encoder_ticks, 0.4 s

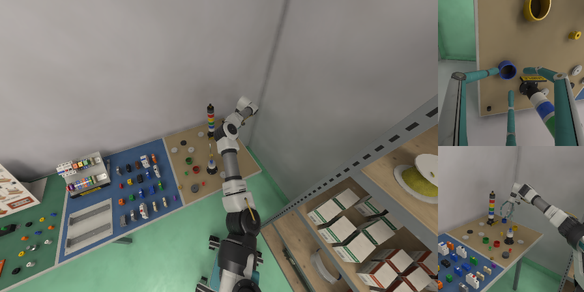R joints 130 56 94 59 73 86 47, 283 -876 66, 31 11 -95, 89 33 33, 65, tips 0 -39 200, 34 19 199, -34 20 199. Torso joints 233. Base. Head -74 53. Camera 129 -85 947, 17 -57 -80, -96 -28 0
3529,2689,3123,2720,2880,3027,2583,65,0,-39,200,34,19,199,-34,20,199,233,0,0,2048,1209,2650

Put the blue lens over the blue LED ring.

3516,2688,3145,2734,2881,3009,2580,65,0,-39,200,34,20,199,-34,20,199,233,0,0,2048,1209,2650
